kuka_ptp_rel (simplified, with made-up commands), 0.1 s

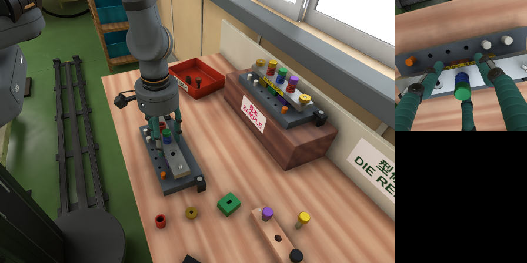R joints -33 69 49 124 -1 9 -70, 440 -95 64, 0 0 -100, -50 86 0, 63. Torso joints 865. Base. Camera 336 -571 580, 28 65 -70, 92 -39 1

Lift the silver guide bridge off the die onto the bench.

PTP_REL {A1 0.42, A2 -0.60, A3 -2.73, A4 0.74, A5 -1.59, A6 2.49, A7 0.68}
GRIP(49.6)
